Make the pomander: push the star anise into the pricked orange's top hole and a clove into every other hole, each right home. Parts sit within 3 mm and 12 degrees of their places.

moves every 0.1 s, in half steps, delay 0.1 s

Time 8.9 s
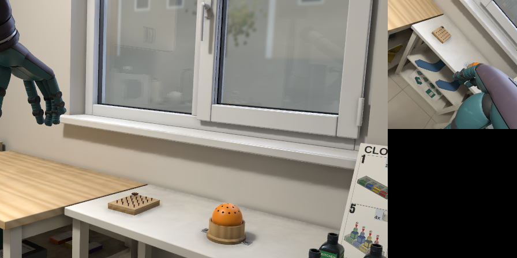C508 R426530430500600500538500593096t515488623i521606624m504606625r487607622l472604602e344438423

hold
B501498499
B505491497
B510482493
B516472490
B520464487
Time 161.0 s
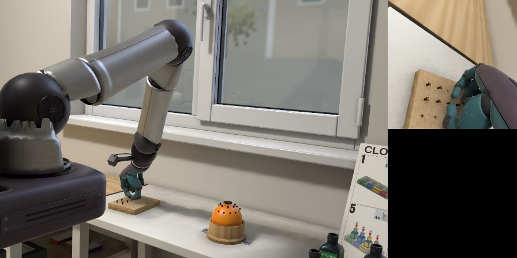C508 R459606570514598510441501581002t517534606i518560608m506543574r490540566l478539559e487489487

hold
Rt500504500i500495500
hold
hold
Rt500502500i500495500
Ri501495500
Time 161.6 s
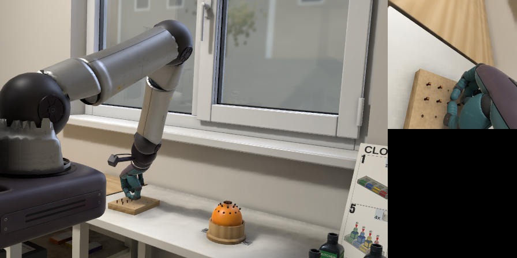C508 R459606570515598510441501580000t517538606i519556608m506543574r490540566l478539559e487489487

Rt500501500
Rt500499500i500498499
Rt501502498i501497498m500500498r500501498l501500498
Rm500500497r500500497
Rt501505498i501496498m500500497l501500497
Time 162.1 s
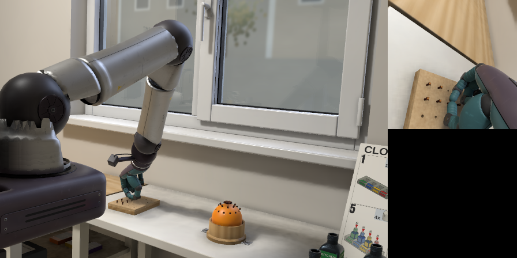C508 R459606570515598510441501580000t517537606i519553608m506543573r490540565l479539559e487489487

Rm500500497r500500497
Rm500500497r500500497l500500498
Rm500500497l500500498
R499494497t500504498m500500497r500500497l500500498
R499486497
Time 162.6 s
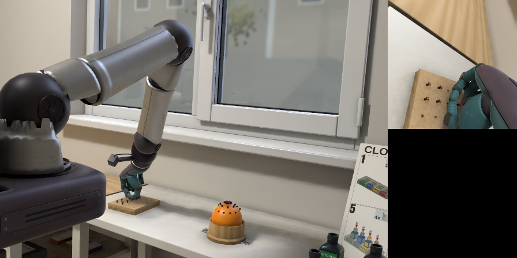C508 R459606570515598510441501580000t518538606i520553608m506543568r490540560l479539555e487489487

R501474496m500500497r500501498l500501498
R504462495498498495500
R517452483493498489500
R531442469490496481500m500501499r500501499l500501499
R554442445484494475500
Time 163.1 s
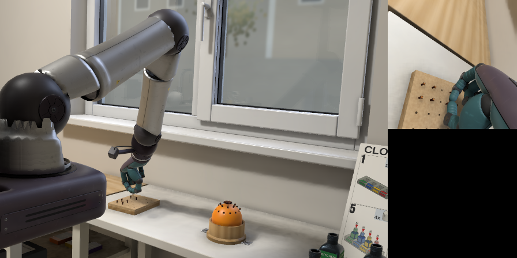C508 R460599569518598508440504580000t517538606i520553608m506543565r490541558l479540553e484484486

R574448427482492468500
R588458413479492465500e445422471
R594466407479492465500e446432472
R597472406479492465500
R597476406479492465500
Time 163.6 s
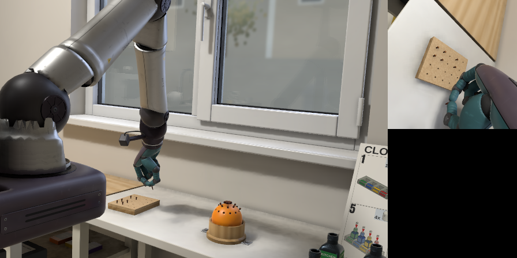C508 R480589551542590496440531573000t517538606i520553608m506544564r490541558l478541552e471465478

R599482404479492465500
R599486404477492464500
R601492405477492464500
R600496409479492465500
R594504418480492467500
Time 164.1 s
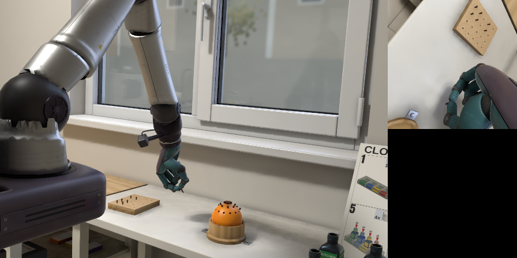C508 R500586533563577487446555564000t517538606i520553608m506544564r490541558l478541552e465459476

R586512429483492470500
R568520448486494475500
R549524465490496481500
R526518482
R512508492t501504497r499501500
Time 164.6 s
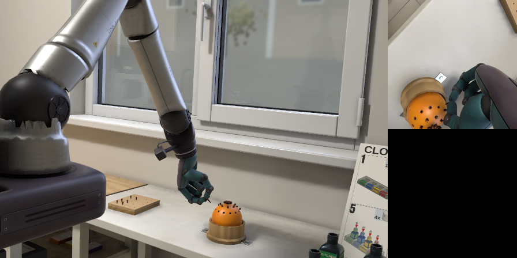C508 R516589520577562483455570555000t517538606i520553608m506544564r490541558l478541552e460461480

hold
hold
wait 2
R503502497
R508504495
R511506493
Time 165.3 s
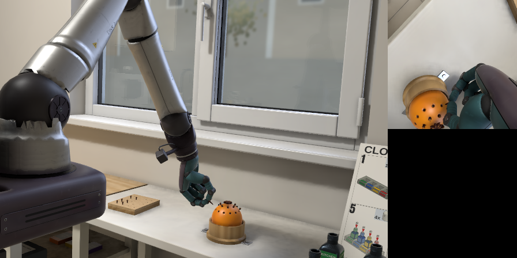C508 R517590520577561483456571555000t518538606i520552608m506544564r490542558l478541552e460462482

R511506493
R508506495
R508506495
R507506494
R507504494
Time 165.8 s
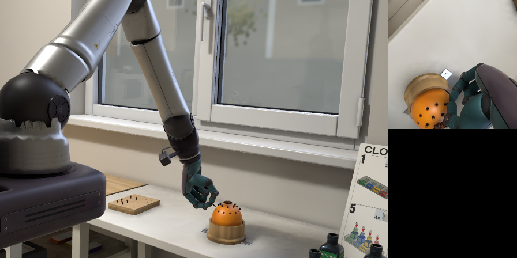C508 R519591519577561483456571555000t518538606i520552608m506544564r490542558l478541552e462463482

R506504496
R506504496
R506504496
R508504496
R506504496
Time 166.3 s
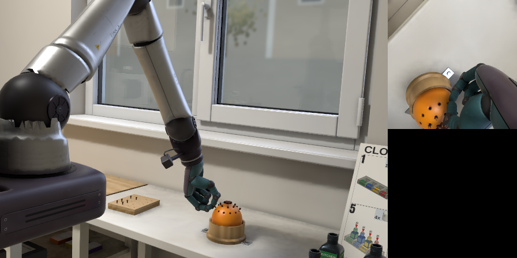C508 R520592518577561483456571555000t518538606i520552608m506544564r490542558l478541552e463464483

hold
hold
R501498498
hold
hold
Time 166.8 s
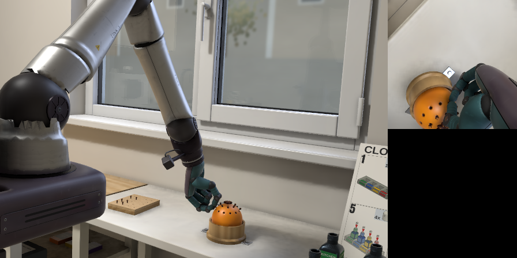C508 R521593518577561483456571555000t518537606i520552608m506544564r490542558l478541552e463464483

hold
hold
hold
R499498497t501503499i500498499
Rt500501500i500499500
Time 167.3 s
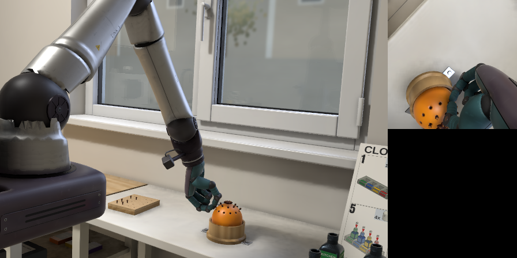C508 R521592518577561483456571555000t518537606i520552608m506544564r490542558l478541552e463464483

R494494500t500498500i500502500
R489490502t500495500i500504500
R480484508501500503500i500505500
R469478514504502508500t500499500i499506500m500499504r500498503l501498502
R453474530510504514500m500500506r501497504l501498503
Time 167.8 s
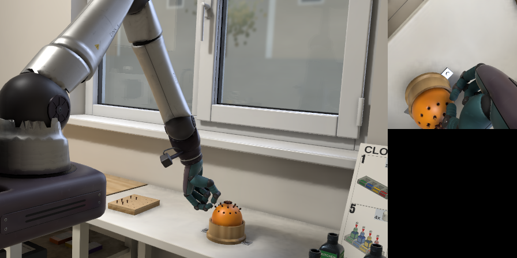C508 R519591519577561483456571555001t518534606i519556608m506544564r490542558l478541552e462463482

R437472545512506519500m500499507l501498503
R421478563514506525500m500500506r500500505l500500505
R414484577516506527500l500501503
R411492585519506530500r500501503l500500503
R411496586519508530500r500500502
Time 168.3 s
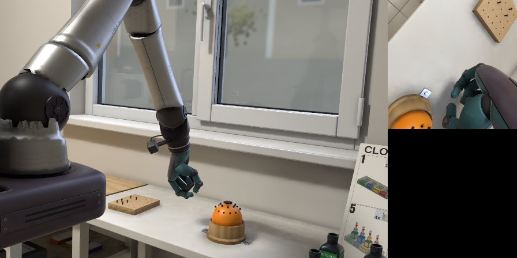C508 R505587530567573486449560562002t518535606i519560608m506543573r490540564l479539558e464459477

R412500587518508532500m500500501
R412502589519508530500l500500501
R412506587519506530500
R412506589519506530500
R414510588519506530500
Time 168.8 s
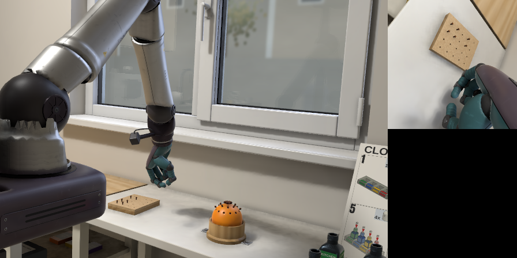C508 R485588549549587493441539571002t518535606i519560608m506543574r490540566l479539559e469464479

R416512588519506530500
R417518587519506530500
R418524585519508530500
R427534576517508528500
R439544563514506525500
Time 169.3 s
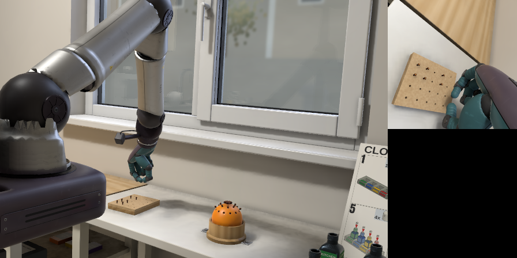C508 R466592569528596503439516578002t518535606i519560608m506543574r490540566l479539560e475474485

R459546540512504519500
R480544520510502514500
R493528506507502509500
hold
hold
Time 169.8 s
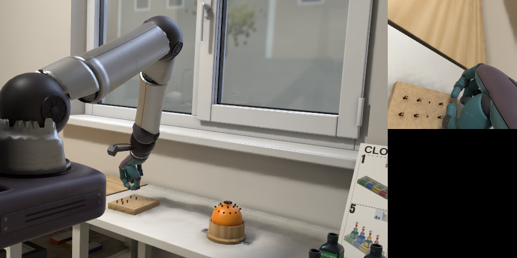C508 R457601578515598510440501580002t518535606i519560608m506543574r490540566l479539560e482488490

hold
hold
R501508496
R500518496
R501522498
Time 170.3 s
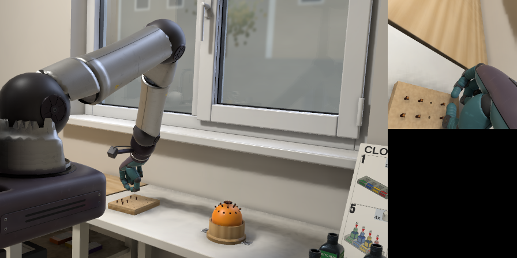C508 R457602578514598510441500581002t518535606i519560608m506543574r490540566l479539560e483489490

R501520498
R501512498
R499508497
R501502498
hold
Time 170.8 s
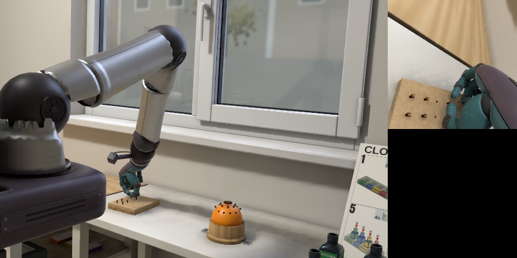C508 R457606578514598510441500580002t518535606i519560608m506543574r490540566l479539560e483492491

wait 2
Rt500504501i500495500
hold
Rt500504500i500495500
Ri501495500
Ri501495500
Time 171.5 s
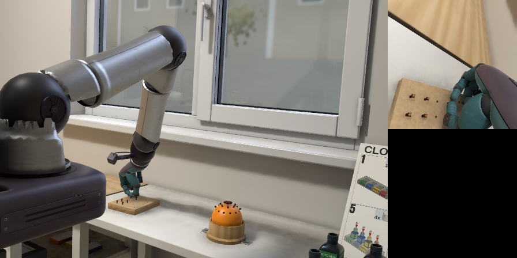C508 R457606578514598510441500580000t518538607i519555608m506543574r490540566l479539560e483492491

Rt500497500i500499500
Rt500501498i500498498m500500499r500500499l500500499
Rt500503497i500497497m500500497r500500497l501500497
Rt500504498i501496498
Rm500500497r500500497
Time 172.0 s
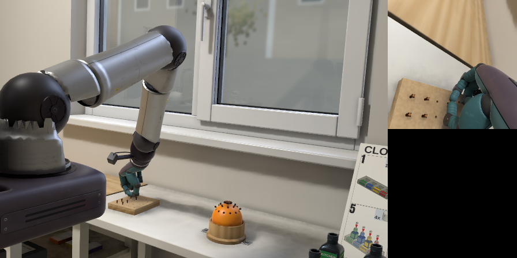C508 R457606578514598510441500580000t518537606i519553608m506543573r490540565l479539559e483492491

Rm500500497r500500497l500500498
Rt500503499m500500497l500500498
Rt500502499i500497499m500500497r500501498l500501498
Rm500501498
R501496498
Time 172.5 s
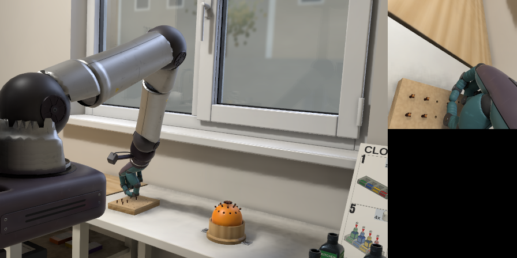C508 R457606578514598510441500580000t518537606i519552608m506543568r490540561l479539555e483492491

R501490498
R501480496
R501470496500498496500
R507458486499494491500
R517448470497490484500
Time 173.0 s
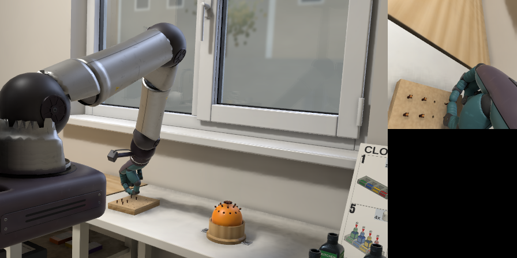C508 R457603578515598510441500580000t518537606i519552608m506544567r490541560l479540554e483490490

R535444447498484478500
R554446422496480471500
R568456403495478466500
R576464394494478464500t501504499i501497498
R579472390494476464500r500501499
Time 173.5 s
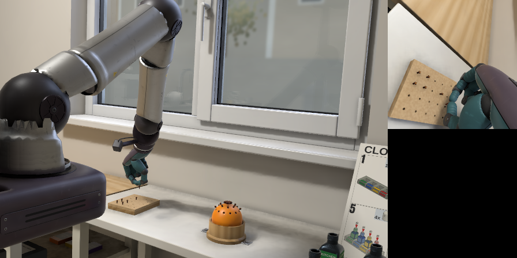C508 R466593567530595511433513573000t518537606i519552608m506544567r490541560l479540554e480475482

R581476389492476463500t501505498i501496497m500500499l500501499
R581480389492476463500m500500498r500501498
R581482389492476463500l500501498
R583486390494476464500r499501498
R584488388494476464500m500500499
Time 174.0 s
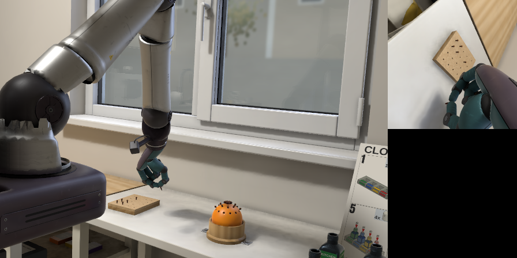C508 R484587544552584515428535560000t518537607i520552608m506544566r490542559l479541553e478462470

R587492391495478462500
R589496392495478462500
R589502403494478464500
R586510417495480468500
R575518440495482473500
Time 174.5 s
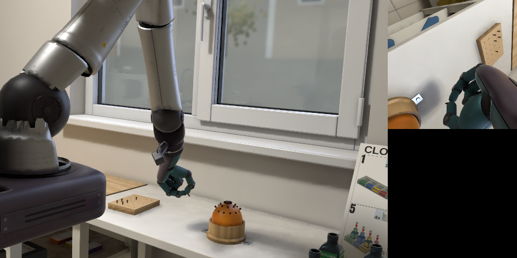C508 R503585521570568522431556546000t518537607i520552608m507544565r490542558l478541552e475455461

R560522465495486479500e507516522
R540520483497492486500
hold
hold
R501500498501500498500
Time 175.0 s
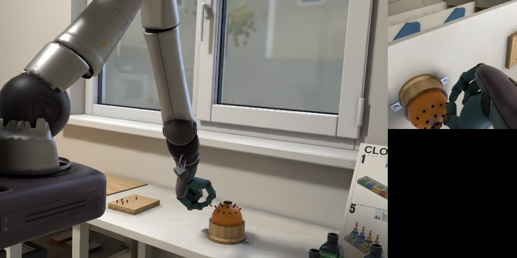C508 R516589514577558528436567538000t518537607i520552608m507544565r490542558l478541552e476457464

hold
hold
hold
R501500498
R504502500
R508506501
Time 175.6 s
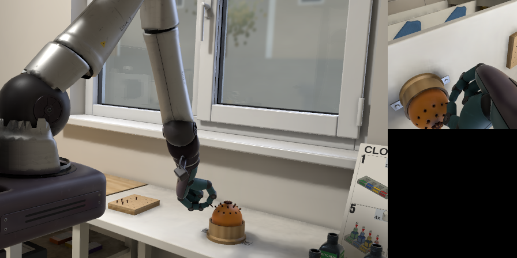C508 R516589514577557528436567538000t518537607i520552608m507544565r490542558l478541552e475457465

R511506500
R509508499
R508506501499502497500
R506506502498502495500
R506506502498504493500
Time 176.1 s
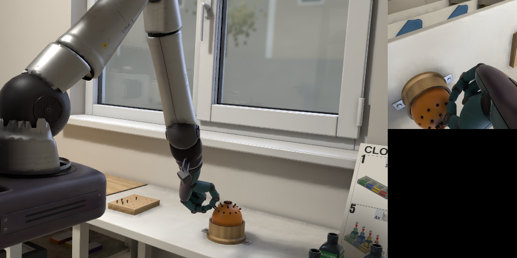C508 R518591514578557527437568538000t518537607i520552608m507544565r490542558l478541552e477459466

R504506500498504493500
R506504500
R506504500
R507504498
R505504498
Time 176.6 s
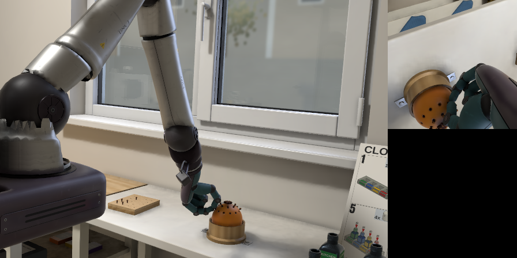C508 R519592515580555525440570538000t518537607i520552608m507544565r490542558l478541552e473460471

hold
R501498498
hold
hold
R499500497
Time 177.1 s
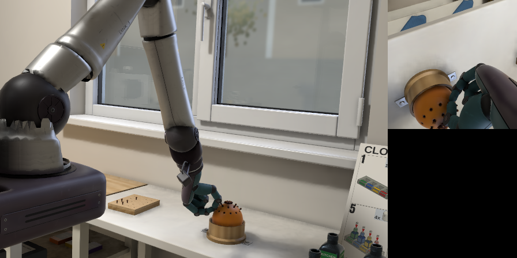C508 R520592515580554525440570538000t518537606i520552608m507544565r490542558l478541552e473460472

hold
hold
Ri500496498
R498498499t500502499i500498499
R496498499t500499500i500501500
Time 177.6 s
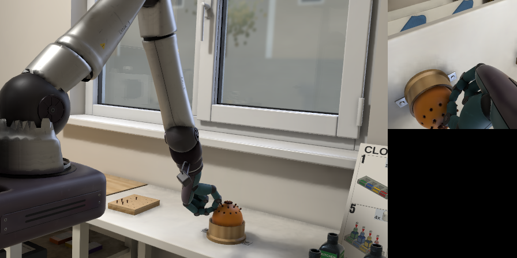C508 R520592514580554525440570538000t518537606i519552608m507544565r490542558l478541552e473460472

R494494498t500497500i500502500
R488490498t500495500i500505500
R482484498503506503500t500496500i500507500m500500502r500499501l500499501
R474480501504510508500t500499500i499505500m500499505r500500503l500499504
R462478510508518514500t500501500m500500506r500500504
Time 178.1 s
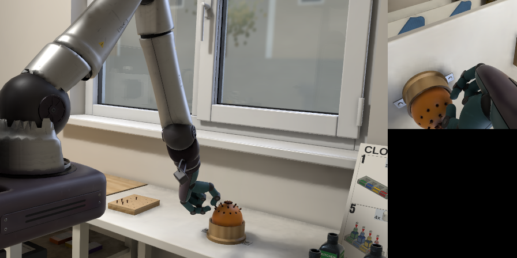C508 R517591514580555524440570540003t518533606i519558608m507544566r490542558l478541553e472459471

R451476522511524517500m500500506r500500504l500500503
R441478540514532520500m500500505r500500503
R436482553515536523500m500500502l500500502
R436488564515538523500m500500502r500500502
R437492566514538525500
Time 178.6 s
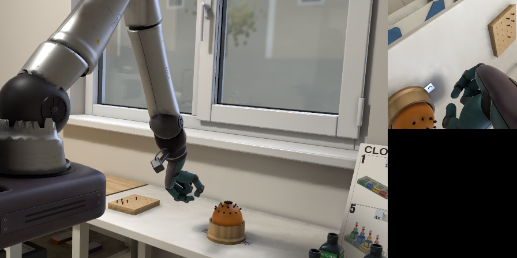C508 R505587522575565512442556560002t518534606i518559608m507544573r490542563l478540558e464455471

R440496570514536525500
R440498570516536525500r500499501
R442500570517538523500l501499501
R442500570517538523500r500499501
R444502571517538523500r500499501
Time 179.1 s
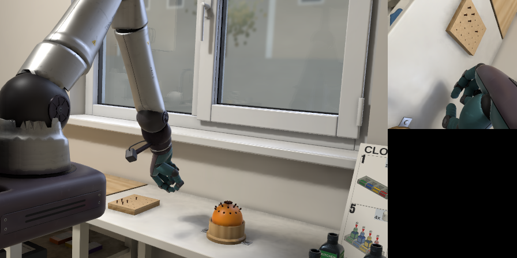C508 R493587536565576501452540578002t518534606i518559608m507544574r490541565l478540559e458457477

R446504572516538525500l501499501
R447506570516538525500
R447506570517538523500
R447508570517536523500
R447508570517536523500
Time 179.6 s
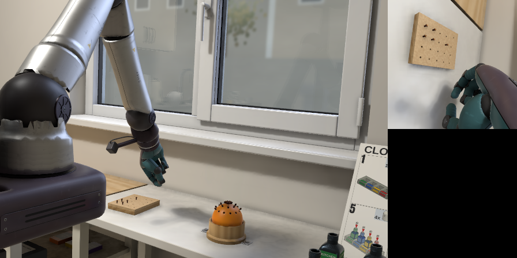C508 R481589551549587494471523593002t518534606i518559608m507544574r490540566l479539560e449461485

R448510570516536525500
R447514570516538525500
R448518570517538523500
R450526565517538523500
R458534555516534521500
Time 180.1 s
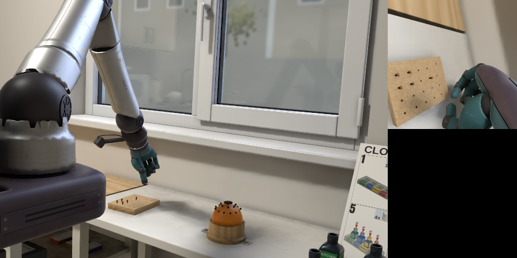C508 R468592567531595494495508600002t518534606i518559608m507544574r490540566l479539560e440468493

R467540543514530520500
R480540527512524515500
R489532513508518512500
R495520502
R501508498503504503500
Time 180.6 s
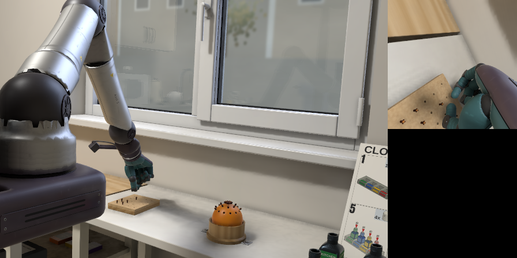C508 R462600574518598497514501599002t518534606i518559608m507544574r490540566l479539560e435476500

hold
hold
hold
R501508498
R501516498
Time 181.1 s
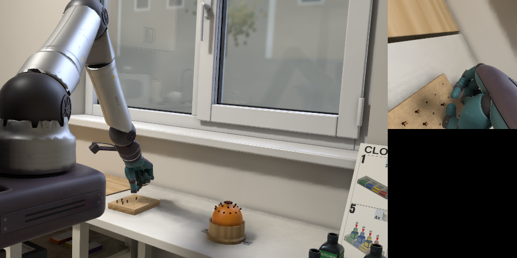C508 R462601575517598497515500599002t518534606i518559608m507544574r490540566l479539560e437477500

R501522498
R501518498
R501512496
R501508498
hold
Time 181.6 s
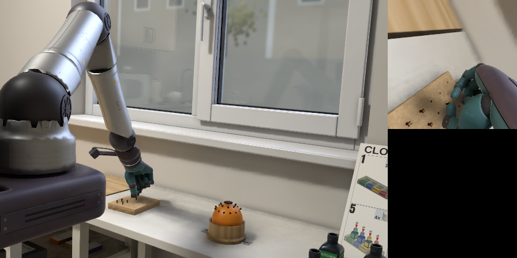C508 R462605575517598497515500599002t518534606i518559608m507544574r490540566l479539560e438480502

hold
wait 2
Rt500504500i501495500
hold
Rt500504500i501495500
Ri500495500
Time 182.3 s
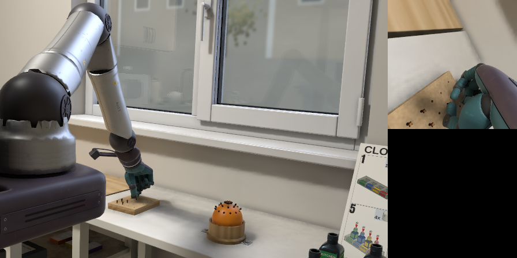C508 R462606575517598497515500599000t518537606i519556608m507544574r490540566l479539560e438480502

hold
Rt500497499i500499499
Rt500500498i500498498m500500499r500500499l500501499
Rt501502497i501497497m500500497r500500497l500500497
Rt501504498i501496498l501500497
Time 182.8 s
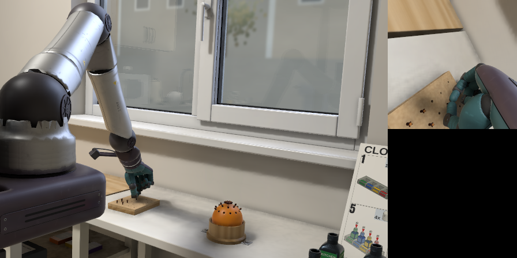C508 R462606575517598497515500599000t518537606i519552608m507544574r490540566l479539560e438480502

Rt500504499m500500497r500500497l501500497
Rm500500497r500500497l501501497
Rm500500497
Rt500503499m500500497r500500497l500500498
Rt500502499i500497499m500500497r500501498l500501499
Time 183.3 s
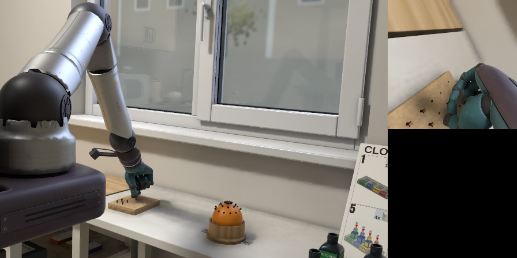C508 R462606575517598497515500599000t518537606i520552608m507544569r490540561l479540555e438480502

R500496496m500500499
R500490496r500502500
R501482496502502501500l500500501
R501474496503504499500
R505466491507510498500
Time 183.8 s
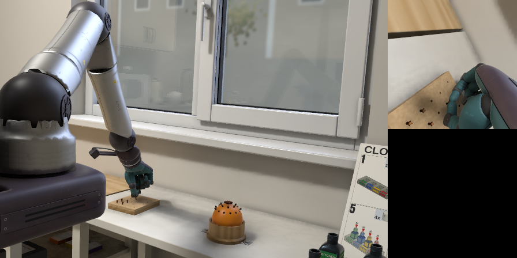C508 R462605574517599498515500599000t518537606i519552608m507544567r490541560l479541554e438479501

R508460484513516499500e496470482
R520456469519524501500e516462474
R531456452523530500500e533456468
R538460437528534500500
R543466429529536498500
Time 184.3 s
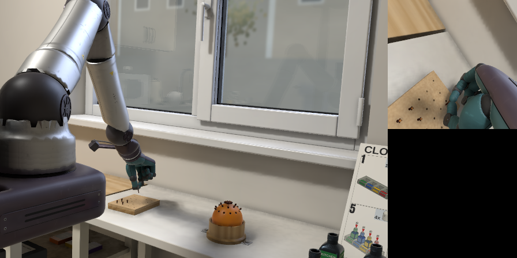C508 R465597571517598505528490596000t518537606i519552608m507544567r490542560l478540555e439472497

R545474425530536498500
R547478426530536498500
R547482424530538500500t501503499i501497498
R547484424530538500500t501504499i501496498l501500499
R547488424528538500500i501496497m500500499r500500499
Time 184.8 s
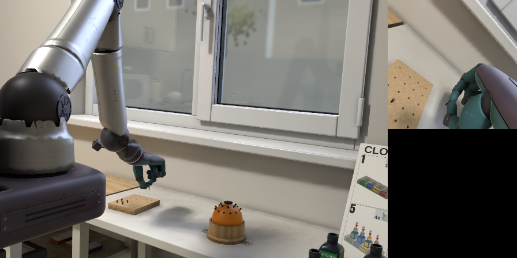C508 R475591556522595521551470580000t518537606i519552608m507544567r490542560l478540555e447467491

R547488424529536498500t500504498m500501498r500500498
R547490424529538498500l500501499
R550490422530538498500l500501499
R547490424530538498500m500500499
R549490424530538498500
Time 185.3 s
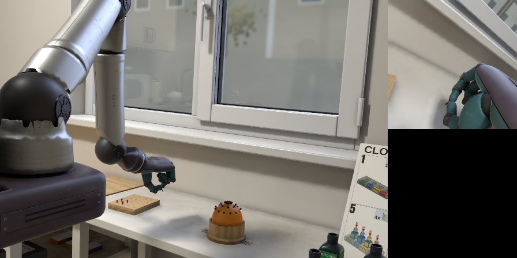C508 R485588541530589534570455555000t518537606i519552608m507545565r490542558l479541553e451468492

R549492424530538498500
R549494426530538498500
R549496424529536498500
R549496426529536498500
R550496427529538498500
